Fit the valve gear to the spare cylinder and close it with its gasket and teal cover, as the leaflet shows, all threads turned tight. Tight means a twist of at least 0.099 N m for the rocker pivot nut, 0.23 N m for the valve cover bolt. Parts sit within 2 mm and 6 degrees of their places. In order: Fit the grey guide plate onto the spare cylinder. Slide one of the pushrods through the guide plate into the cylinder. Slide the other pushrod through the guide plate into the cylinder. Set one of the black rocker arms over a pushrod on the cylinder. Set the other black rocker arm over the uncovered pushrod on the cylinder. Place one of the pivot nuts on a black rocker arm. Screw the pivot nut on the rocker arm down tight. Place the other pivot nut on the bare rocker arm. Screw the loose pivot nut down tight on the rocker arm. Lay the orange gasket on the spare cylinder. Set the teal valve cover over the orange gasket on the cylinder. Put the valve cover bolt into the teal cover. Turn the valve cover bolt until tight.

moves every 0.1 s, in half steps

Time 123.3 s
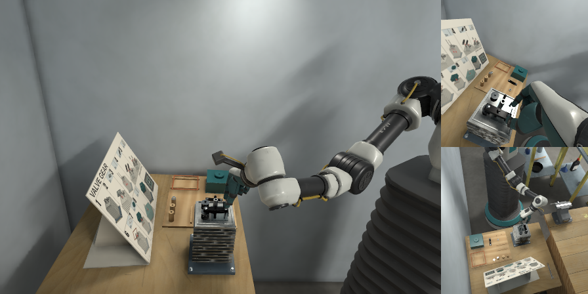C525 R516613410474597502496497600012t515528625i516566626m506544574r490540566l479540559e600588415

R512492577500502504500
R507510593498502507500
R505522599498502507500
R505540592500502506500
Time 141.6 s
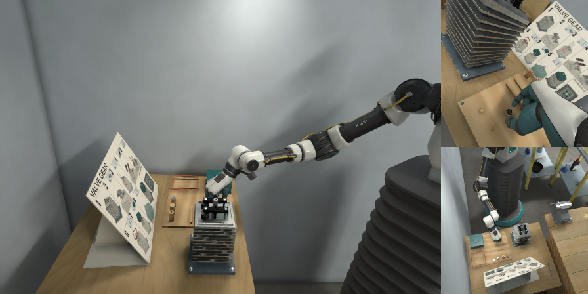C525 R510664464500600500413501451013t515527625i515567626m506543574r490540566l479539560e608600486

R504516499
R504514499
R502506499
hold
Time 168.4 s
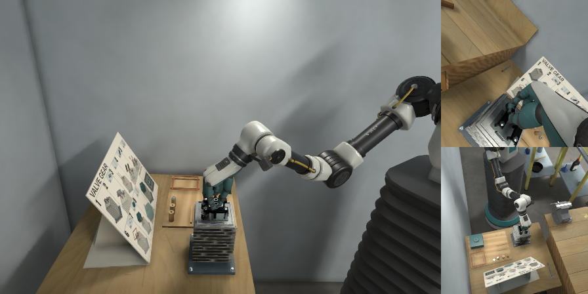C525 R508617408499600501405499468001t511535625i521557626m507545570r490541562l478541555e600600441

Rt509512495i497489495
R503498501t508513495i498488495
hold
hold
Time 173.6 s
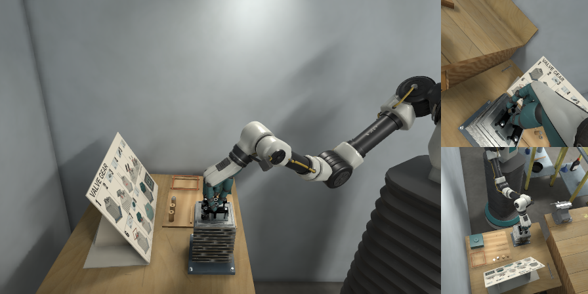C525 R508617408499600501405499468000t506536625i527555626m507545570r490541562l478541555e600600441

Rt509514497i494488496
Rt510508498i495492497
hold
Rt510509498i497492497
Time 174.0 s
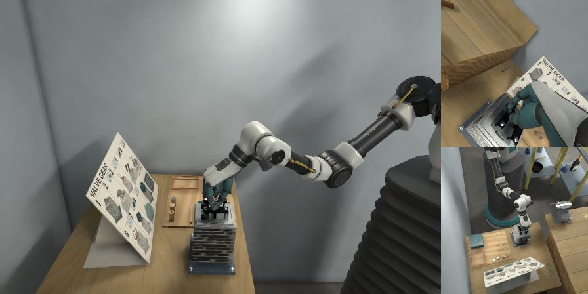C525 R508617408499600501405499468000t509536625i523555626m507545570r490541562l478541555e600600441

Rt509510497i497491496
Rt508511496i496490496
Rt508512496
Rt508513495i497488495
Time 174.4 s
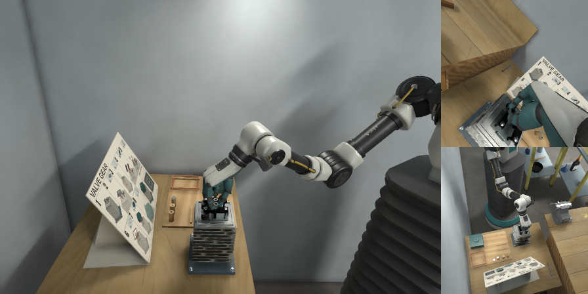C525 R508617408499600501405499468002t513534625i519557626m507545570r490541562l478541555e600600441

hold
hold
Rt501500500i499500500
Rt500497500i499503500
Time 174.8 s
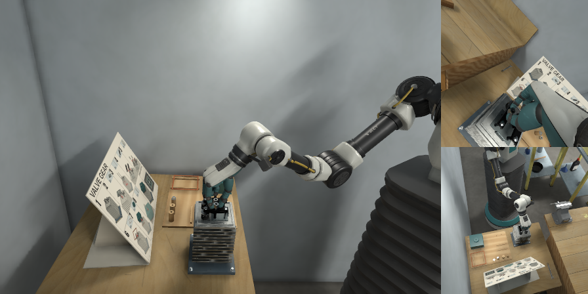C525 R508617408499600501405499468004t516533625i516559626m507545570r490541562l478541555e600600441

Rt500496500i499504500
Rt497497499i502503499
Rt492500500i506500500
Rt489504500i510497500
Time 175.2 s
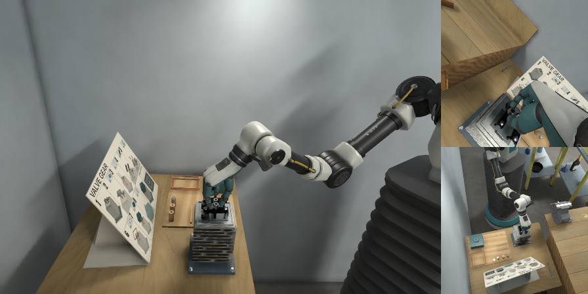C525 R508617408499600501405499468007t511531625i520562626m507545570r490541562l478541555e600600441

Rt489506500i510495500
Rt495507499i505494499
Rt503509499i499491498
Rt508513498i495488497
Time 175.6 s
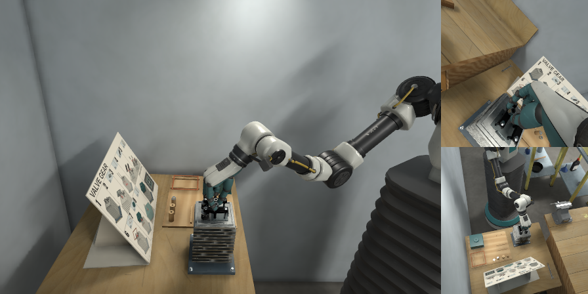C525 R508617408499600501405499468000t506537625i526554625m507545570r490541562l478541555e600600441

Rt509513498i495488497
Rt510508499i496492498
Rt510508498i496492497
Rt510509497i496492496
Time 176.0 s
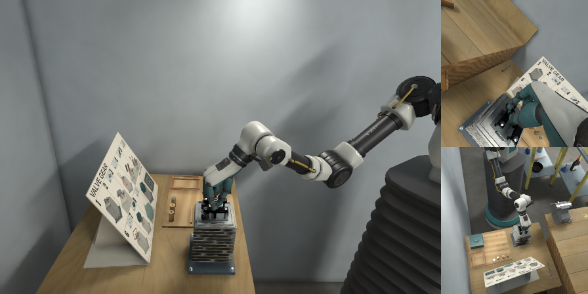C525 R508617408499600500405499468000t509536625i523555626m507545570r490541562l478541555e600600441

Rt509511496i496491495
Ri496490495
Rt508513496
Ri497488496
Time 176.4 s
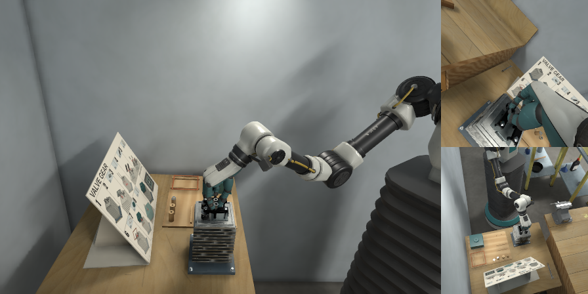C525 R508617408499600501405499468001t513535625i519558626m507545570r490541562l478541555e600600441

Rt507514495
hold
Rt501498499i500502499
Rt499495499i499504499
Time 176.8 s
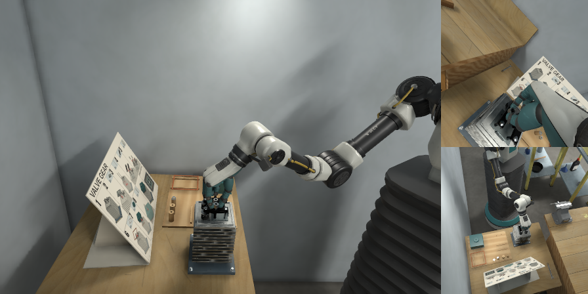C525 R508617408499600501405499468004t517533625i516560626m507545570r490541562l478541555e600600441

Rt498496500i501504500
R504496499t494498500i505502500
Rt490502500i509498500
Rt488505500i510495500
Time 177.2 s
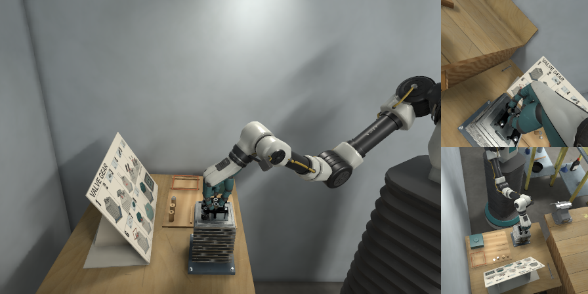C525 R508617408499600501405499468006t509532625i523561626m507545570r490541562l478541555e600600441

Rt492507500i507494500
Rt500508500i501492499
Rt507512498i496489497
Rt509514497i494488496
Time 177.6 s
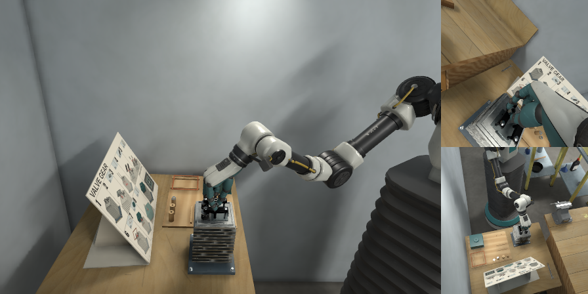C525 R508617408499600501405499468000t507538625i525554625m507545570r490541562l478541555e600600441

Rt509508498i495492497
Rt509508498
Rt510509498i497492497
Rt509510497i497491496
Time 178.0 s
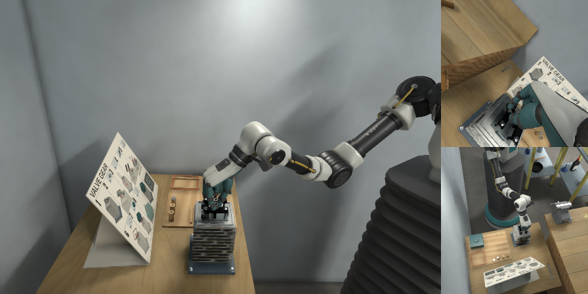C525 R508617408499600501405499468000t510536625i522556626m507545570r490541562l478541555e600600441

Rt509511496i497490496
Rt508512496i496489496
Rt508513495
hold
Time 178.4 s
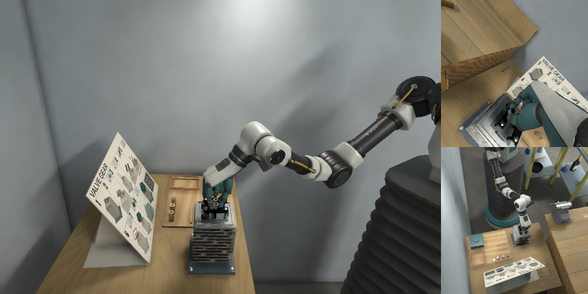C525 R508617408499600501405499468002t515535625i517558626m507545570r490541562l478541555e600600441

hold
Rt500499499i499500499
Rt500496499i499504499
Rt500496500
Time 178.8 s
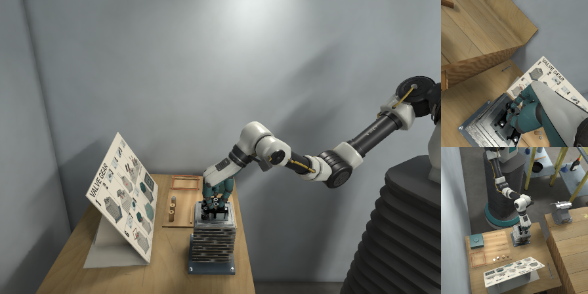C525 R508617408499600501405499468006t516532624i516561626m507545570r490541562l478541555e600600441

R504496499t496498500i502502500
Rt491500500i507500500
Rt488504500i510497500
Rt490506500i509495500
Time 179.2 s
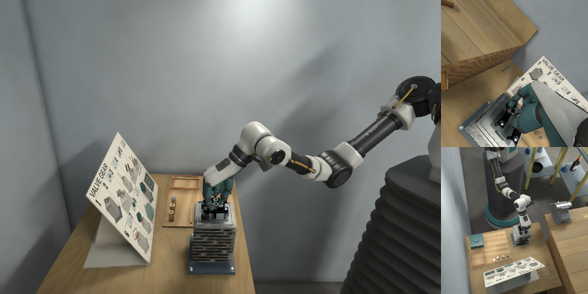C525 R508617408499600501405499468005t505532624i524560626m507545570r490541562l478541555e600600441

Rt497508500i504493500
Rt505510499i498490498
Rt509514498i495488497
Rt510509498i495491497
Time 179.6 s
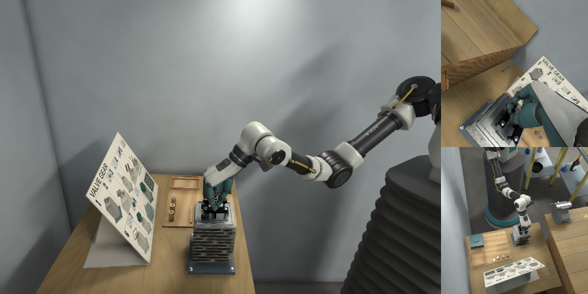C525 R508617408499600501405499468000t507538625i525554626m507545570r490541562l478541555e600600441

Ri496492497
Rt509509498
Rt509510497i497491496
Ri496491496
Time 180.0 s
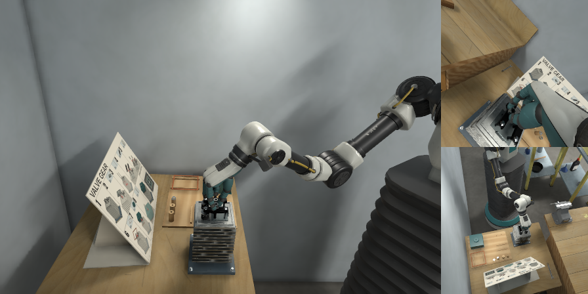C525 R508617408499600501405499468000t510536625i523556626m507545570r490541562l478541555e600600441

Rt509512496
Ri497489495
Rt508513495i498488495
Rt507514495
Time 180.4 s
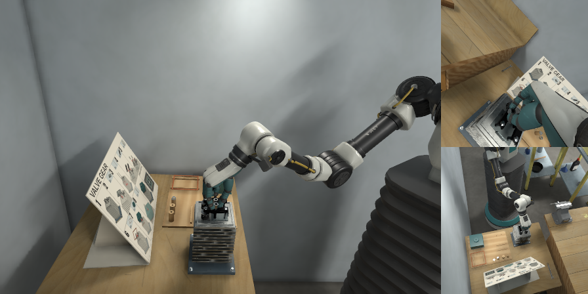C525 R508617408499600501405499468002t515535625i517558626m507545570r490541562l478541555e600600441

Rt502500499i498500500
Rt501498500i499502500
Rt500496500i499504500
Rt498497500i501503500
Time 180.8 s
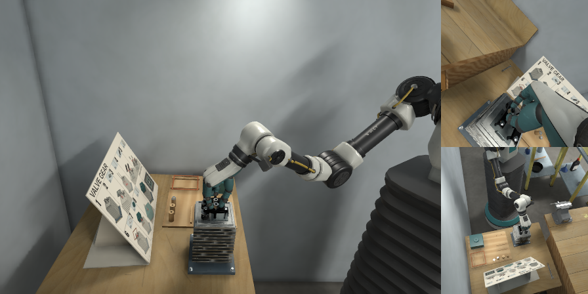C525 R508617408499600501405499468006t516532625i516561626m507545570r490541562l478541555e600600441

Rt493499500i505501500
Rt489503500i509498500
Rt489506500i510495500
Rt494507499i506494499
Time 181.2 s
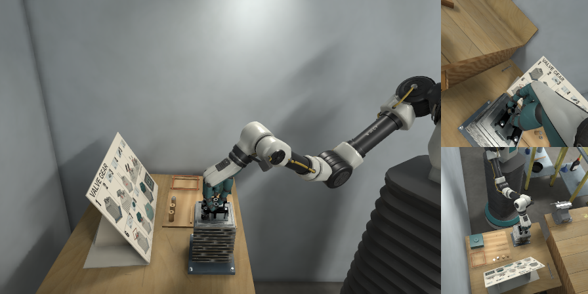C525 R508617408499600501405499468003t505534625i526559626m507545570r490541562l478541555e600600441

Rt502509499i500491498
Rt507512498i495489497
Rt509514497i494488496
Rt510508499i496492498
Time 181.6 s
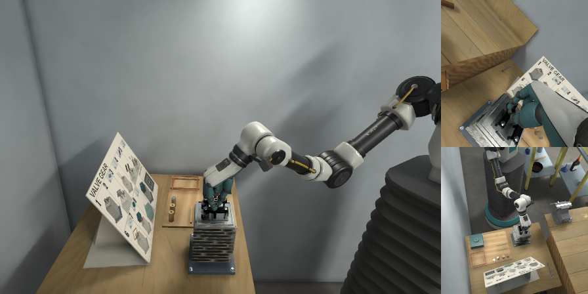C525 R508617408499600500405499468000t507538625i523554626m507545570r490541562l478541555e600600441

Rt510508498i497492497
Rt510509497
Ri497491496
Rt508512496i496490495
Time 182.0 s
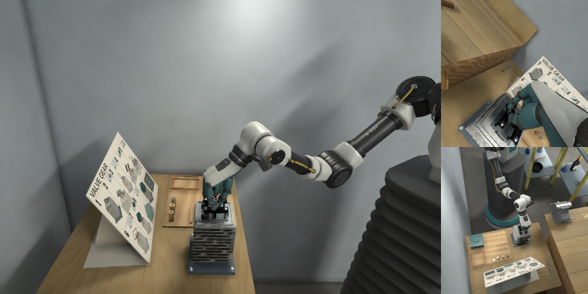C525 R508617408499600501405499468000t511535625i522556626m507545570r490541562l478541555e600600441

Rt508512496i496489495
Rt508513495
Ri499488496
hold
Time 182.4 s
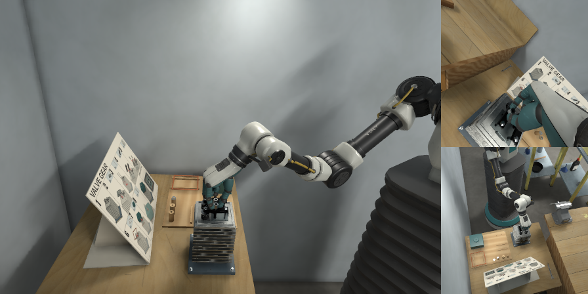C525 R508617408499600501405499468002t516535625i517558626m507545570r490541562l478541555e600600441

Rt501499500i498501500
Rt500496500i498504500
Rt499496500i499504500
Rt496498500i504502500
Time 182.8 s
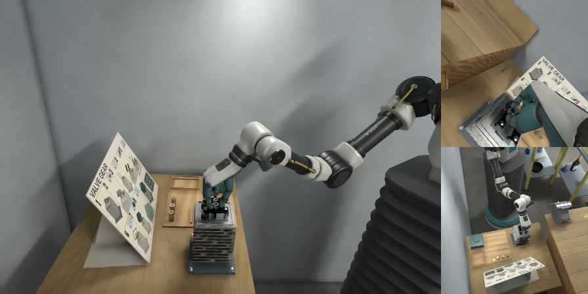C525 R508617408499600501405499468007t516531625i515562626m507545570r490541562l478541555e600600441

Rt491501500i509499500
Rt488504500i510496500
Rt491506499i508494499
Rt498508499i502493498
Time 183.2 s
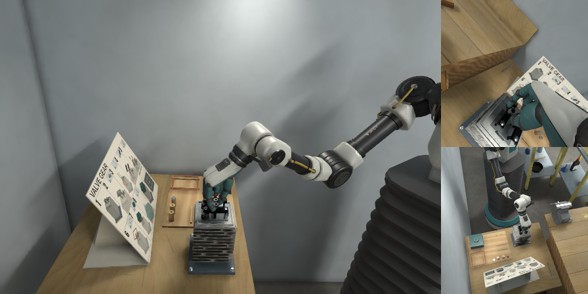C525 R508617408499600501405499468002t504534625i527557626m507545570r490541562l478541555e600600441

Rt505511499i497490498
Rt509514498i494488497
Rt510509499i496492498
Rt510508498
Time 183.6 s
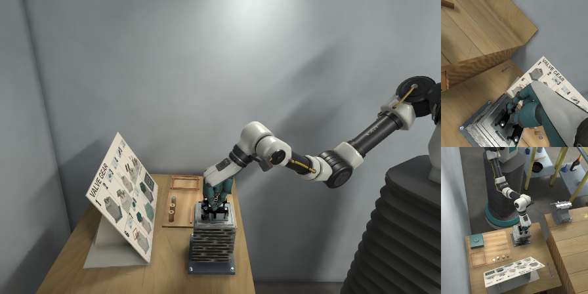C525 R508617408499600501405499468000t508537625i524555626m507545570r490541562l478541555e600600441

Ri497492497
Rt509510497i496491496
Rt509511496
Ri496490495
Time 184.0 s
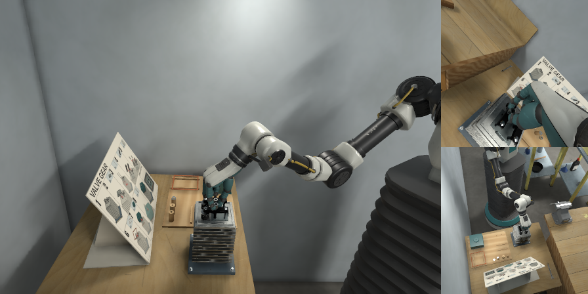C525 R508617408499600501405499468001t512535625i521557626m507545570r490541562l478541555e600600441

R503498501t508513495i497489495
hold
hold
Rt501500500i498500500
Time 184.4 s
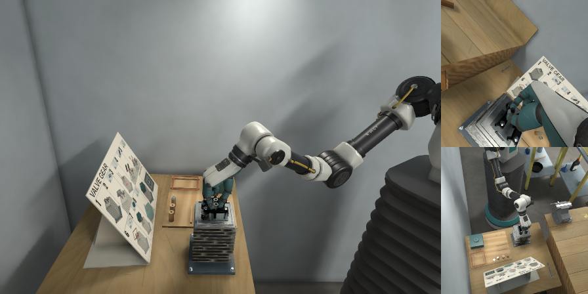C525 R508617408499600501405499468002t516534625i517558626m507545570r490541562l478541555e600600441

Rt500497500i498503500
Rt500496500i498504500
Rt498497499i502503499
Rt493500500i507500500
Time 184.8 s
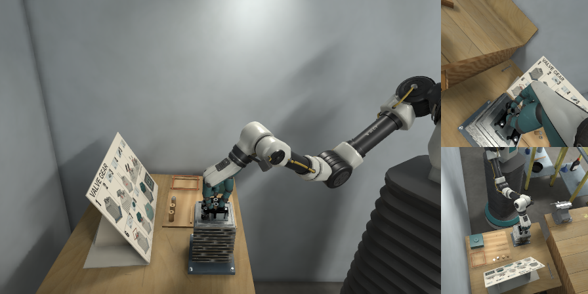C525 R508617408499600501405499468008t514531624i517562625m507545570r490541562l478541555e600600441

Rt489503500i510497500
Rt489506500i510495500
Rt495507499i504494499
Rt503510499i499491498
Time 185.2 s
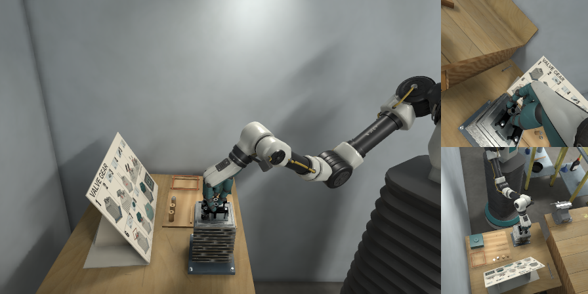C525 R508617408499600501405499468001t505534625i527556625m507545570r490541562l478541555e600600441

Rt508513498i495488497
Rt509514498i495488497
Rt509508499i495492498
Rt510509498i496492497
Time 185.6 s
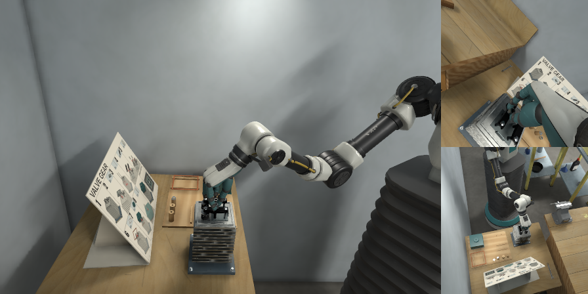C525 R508617408499600500405499468000t508536626i523555626m507545570r490541562l478541555e600600441

Ri496492496
Rt509511496
Ri497490495
Rt508513495i497489495
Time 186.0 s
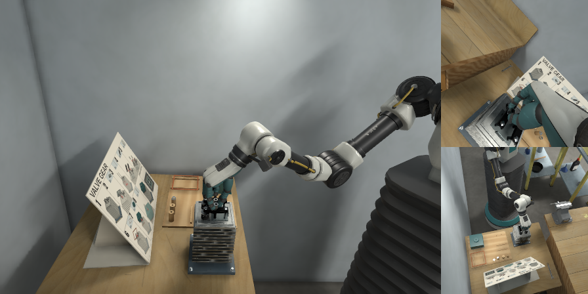C525 R508617408499600501405499468001t513535625i520557626m507545570r490541562l478541555e600600441

hold
Rt506514495
Ri500487496
Rt500498499i498502500
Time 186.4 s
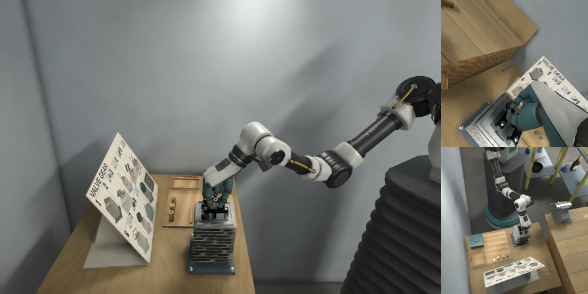C525 R508617408499600501405499468002t516535625i516559626m507545570r490541562l478541555e600600441

Rt500496500i498504500
Rt498496500i500504500
R504496499t495498500i505502500
Rt490502500i509499500
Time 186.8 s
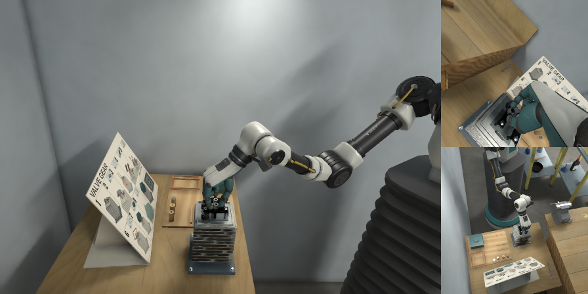C525 R508617408499600501405499468008t513531625i519562626m507545570r490541562l478541555e600600441

Rt489505500i511495500
Rt493507500i507494500
Rt500508499i501492499
Rt506512498i495489497
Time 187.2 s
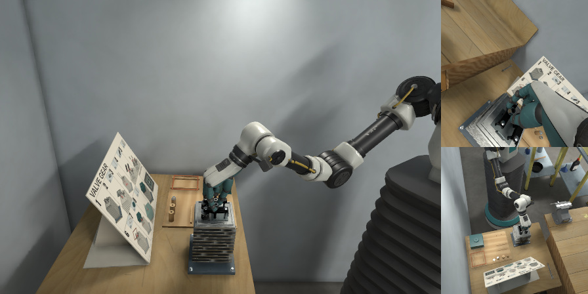C525 R508617408499600501405499468000t506536625i526555626m507545570r490541562l478541555e600600441

Rt509514497i494488496
Rt510509498i496492497
Ri497492497
Ri497492497
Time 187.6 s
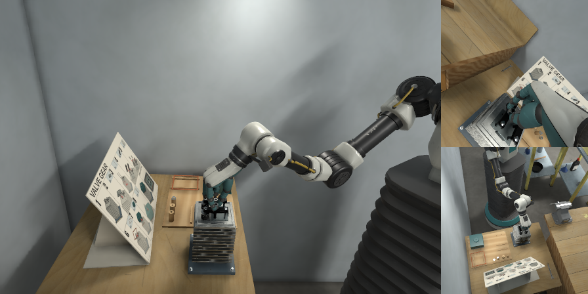C525 R508617408499600501405499468000t509536625i524555626m507545570r490541562l478541555e600600441

Rt509510497i496491496
Rt509511496
Ri496489495
Rt508513495
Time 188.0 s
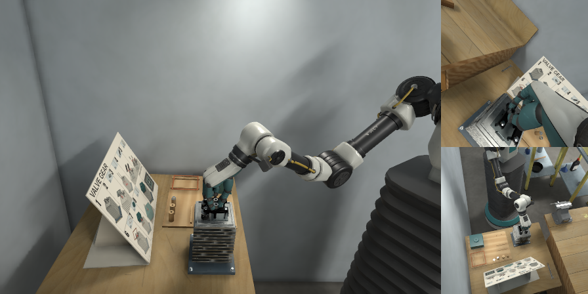C525 R508617408499600501405499468002t513535625i518558626m507545570r490541562l478541555e600600441

hold
Ri500487496
Rt501500500i499501500
Rt500496500i499504500
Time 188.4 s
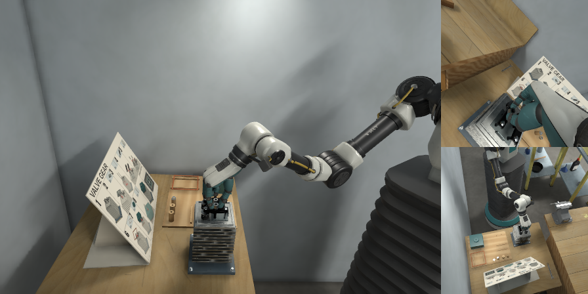C525 R508617408499600501405499468004t517534625i515560626m507545570r490541562l478541555e600600441

hold
Rt496497499i503502499
Rt491500500i507500500
Rt488504500i510497500
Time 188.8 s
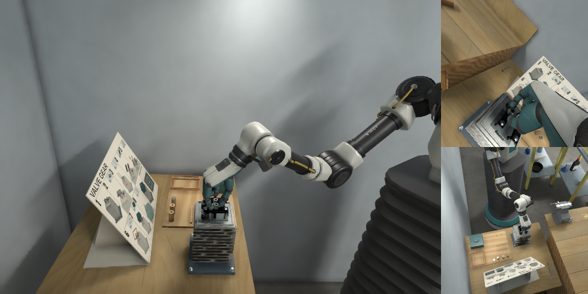C525 R508617408499600501405499468007t510531625i521562626m507545570r490541562l478541555e600600441

Rt490506500i509495500
Rt497508499i504493499
Rt504510499i498490498
Rt509514498i495488497
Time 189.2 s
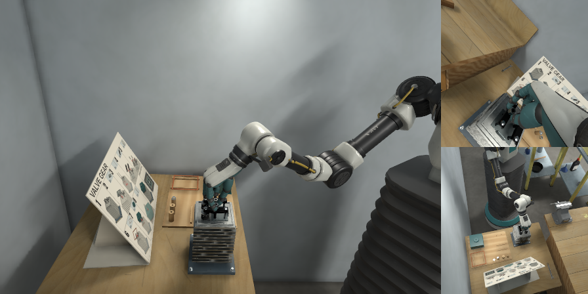C525 R508617408499600501405499468000t506537625i526554625m507545570r490541562l478541555e600600441

Rt510509499i495491498
hold
Rt509509498i496492497
Ri496491496
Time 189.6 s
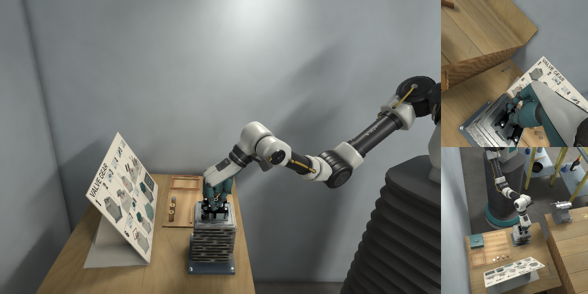C525 R508617408499600500405499468000t509536626i523555627m507545570r490541562l478541555e600600441

Rt509511496i496490495
hold
R503498501t508513495i497489495
Rt507514495
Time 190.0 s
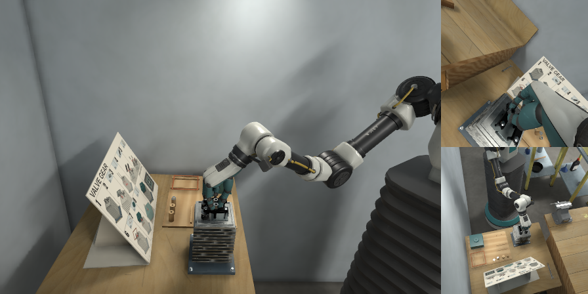C525 R508617408499600501405499468002t514535625i517558626m507545570r490541562l478541555e600600441

Rt507514495
Rt502500499i499500500
Rt500498499i499502500
Rt500496500i499504500
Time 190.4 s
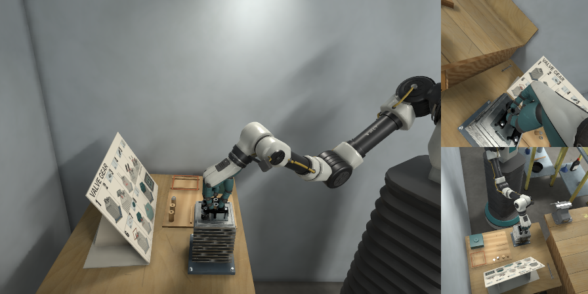C525 R508617408499600501405499468005t516533624i515560626m507545570r490541562l478541555e600600441

Rt498497500i501503500
Rt494499500i506501500
Rt489503500i510498500
Rt488506500i510495500
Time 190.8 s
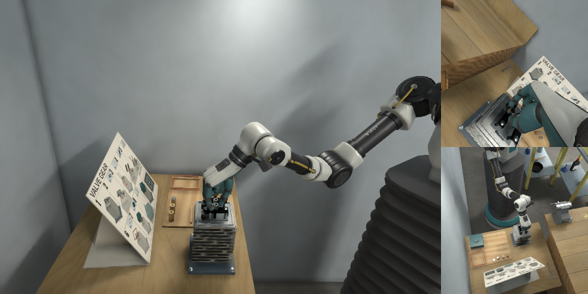C525 R508617408499600501405499468006t507532625i523561626m507545570r490541562l478541555e600600441

Rt494507499i506494499
Rt502509499i500492498
Rt507512498i495489497
Rt509513498i494488497
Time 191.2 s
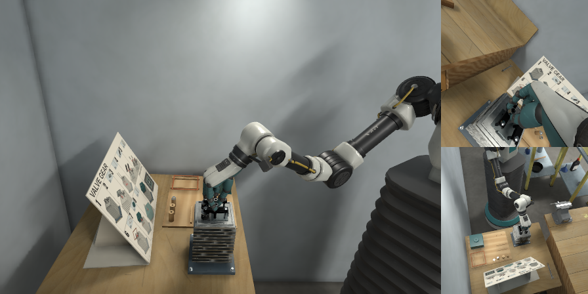C525 R508617408499600501405499468000t507538625i525554625m507545570r490541562l478541555e600600441

Rt510508499i496492498
Ri497492497
Rt509510497i497492496
Rt509511497i496491496
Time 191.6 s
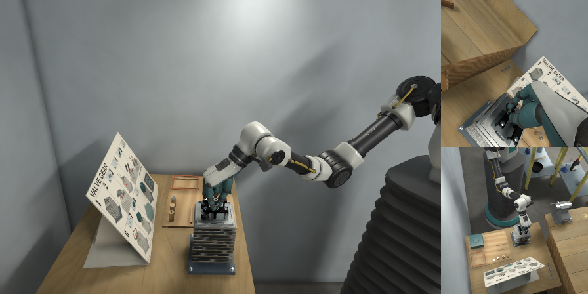C525 R508617408499600501405499468000t510536625i523556626m507545570r490541562l478541555e600600441

Rt509512496
Ri497489495
Rt508513495i498488495
Rt507514495
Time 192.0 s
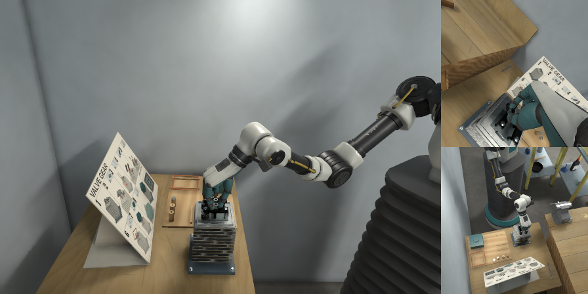C525 R508617408499600501405499468002t514535625i518558626m507545570r490541562l478541555e600600441

hold
Rt501499499i498501500
Rt501496499i498504500
Rt500496500i499504500
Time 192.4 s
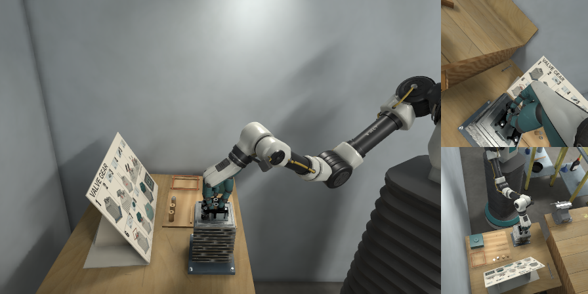C525 R508617408499600501405499468006t516532624i516561626m507545570r490541562l478541555e600600441

Rt495498500i503502500
Rt491501500i508499500
Rt488505500i510496500
Rt492507500i508494500
